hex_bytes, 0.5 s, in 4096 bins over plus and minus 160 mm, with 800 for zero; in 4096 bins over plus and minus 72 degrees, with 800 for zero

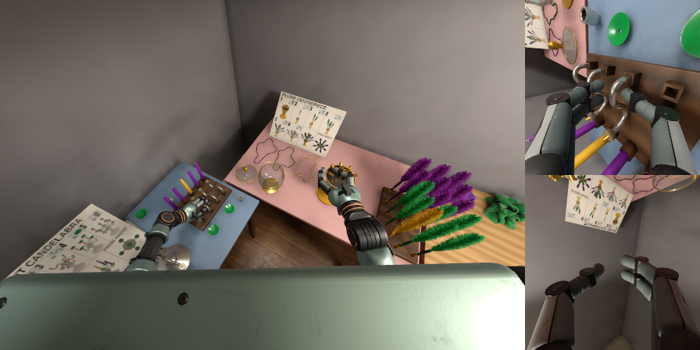R 234 506 335, -10 25 96, -98 17 -14, 23, tips 0 -20 145, 12 20 147, -12 20 147. L -295 843 349, 37 71 60, -31 70 -64, 23, tips 0 21 145, 12 -20 147, -12 -20 147. Base. Camera 1683, 0 84 54, 100 0 0

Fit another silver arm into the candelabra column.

800800800800800800CF88008008008008008008008008007EC8127F7800800800EA18007A87FF80085C80680085C806800800800
